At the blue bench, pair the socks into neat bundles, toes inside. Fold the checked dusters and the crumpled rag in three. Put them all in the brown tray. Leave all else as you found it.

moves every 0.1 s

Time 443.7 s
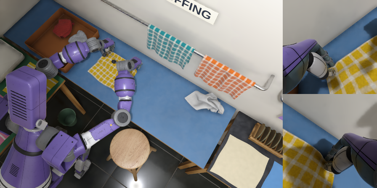C569 R490834422501600500559499580004t515535624i521554626m504553626r488559621e474799328 L451833453501600501439502421004t515465624i521446626m503445626r487444622e369790398

R498504497t500503501i500494499m500494500r500496500 L498504498t500495500i500506499m501507499r500505500
Ri500493499m500494500r500496500 L498504498t500495500i500507498m501508499r500505500
R499504498t500504500r500496500 Lt501494500i499505499r500505500
Rt500506500i500497499r500496500 Lt501496500i499502500m500503499r500505500
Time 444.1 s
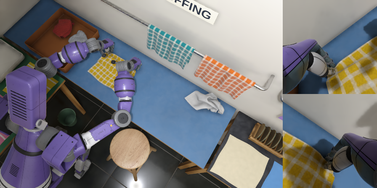C569 R490833422501600501559499580000t515536625i522551626m503550627r488554621e475799328 L451833452502600502439502421000t515463625i522448626m504450627r487451622e368790399

Rt500508498i499494498m501495498r500494500 Lt502483494i498510496m500508496
Rt502523491i498486494m501491495r500493500 Lt504469486i498520491m501512493
Rt504536482i497477489m502487492 Lt506460478i497526487m502515491
Rt505540478i497475487m502485491
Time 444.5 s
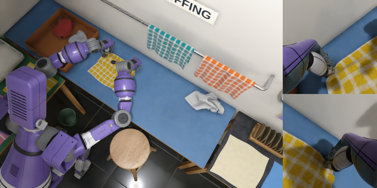C569 R490833422501600500559499580000t515538625i521550626m502548626r488547621e475799327 L451833452502600502439502421000t514461625i521448626m503451627r487453622e368790399

R501504500t505539479m503486492 L499503501
R501500500500500500500 L499500501501500500500i497524488
R500496499501500499500i497475487 L500495500501499500500t507462479
R500490499503499499500 L500490500502498499500
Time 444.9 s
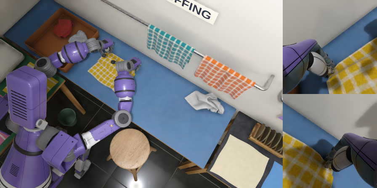C569 R490832422501600501559498581000t515538625i521550626m503548626r488547621e475799327 L450832452502600502440503420000t513460624i521450625m503451626r487453622e367790399

R500486499503499498500 L500485499
R499484499503499498500 L499484499503499498500
R498485499503499498500 L498484499504499498500
R499485498504499498500 L497485497504499498500
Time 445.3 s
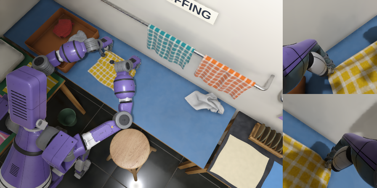C569 R490827421504600506558493581000t515538625i521550626m503548626r488547621e477798325 L450827452504600507441508419000t513459624i521451625m503451626r487453622e364788401

R499485496503499497500 L497486495503499498500
R498485495503500498500 L497486494503499497500
R496486495503500498500 L496486494503498498500
R497488495503499498500 L495487493503499498500
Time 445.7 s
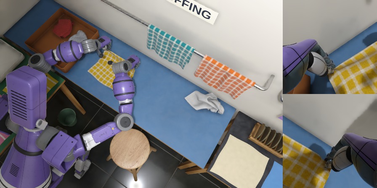C569 R489821420507599510557488581000t515538625i521550626m503548626r488547621e478797322 L449821450507599511443513419000t513459624i521451625m503451626r487453622e360787403

R497489495503499498500 L496489494502499498500
R498492496 L496492495501499499500
R499495497501500499500 L498494496501499499500
R499497498 L499497498
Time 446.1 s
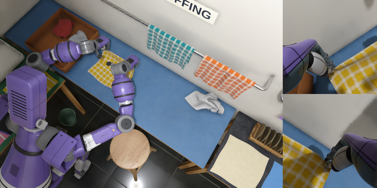C569 R488817418509599514556483581000t515538625i521550626m503548626r488547621e480796320 L447817448509599514445517418000t513459624i521451625m503451626r487453622e356786405

hold
L500500500
hold
R500499500 L500498499
R499493497502500499500 L498493496502501499500e494495502
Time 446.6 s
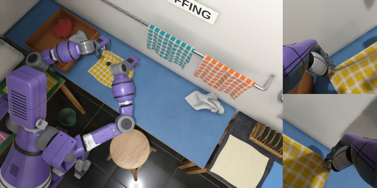C569 R488817418509599514556484581000t515538625i521550626m503548626r488547621e480796320 L447816448509599514445517418000t513459624i521451625m503451626r487453622e356786405

R497486494503500498500 L496487492503501498500e491492504
R495480490504500498500 L494480488504500498500
R493476489504500497500e506492489 L493476486504500497500
R492474489505500497500e506490489 L492473487505500497500
